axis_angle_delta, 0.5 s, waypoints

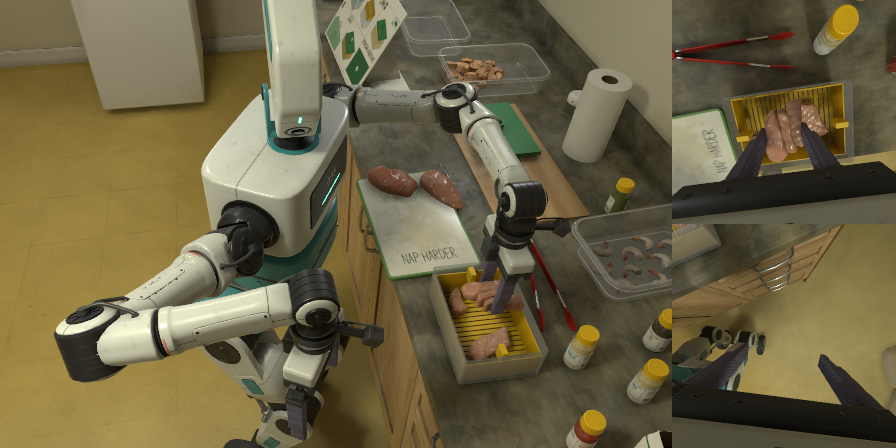R 269 -395 159, 0 0 -100, 0 -100 0, 128. L 508 -39 106, 0 0 -100, 48 -88 0, 59. Base. Camera 451 -846 1048, -23 66 -71, 94 34 2

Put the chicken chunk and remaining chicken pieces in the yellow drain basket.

right position: 0.0 0.0 0.0
left position: 0.0 0.0 -6.1; gripper: 5.6
base: 0.0 0.0 0.0
